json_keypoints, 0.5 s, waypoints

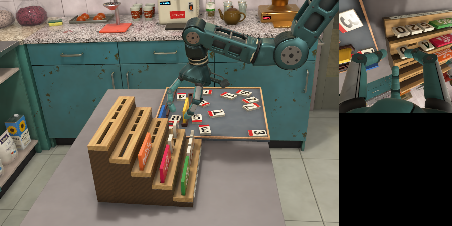R 525 112 122, 24 41 -88, 31 83 47, 46, tips 0 -31 153, 27 16 153, -27 15 152. Base. Camera 179 1066 644, 34 -82 -46, -93 -35 -6
{"arm": {"points": [496.4, 62.5, 228.0, 515.1, 84.4, 106.9, 535.3, 139.0, 137.8], "thumb": [0.0, -31.4, 152.7], "index": [27.2, 15.7, 152.6], "middle": [-26.7, 15.4, 152.1]}, "base": [0.0, 0.0, 0.000]}

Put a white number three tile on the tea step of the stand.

{"arm": {"points": [450.6, 48.5, 186.1, 481.2, 80.0, 69.6, 536.3, 88.4, 105.1], "thumb": [0.0, -31.2, 152.5], "index": [27.6, 15.2, 152.5], "middle": [-25.8, 14.9, 152.0]}, "base": [-0.3, 0.0, 0.000]}
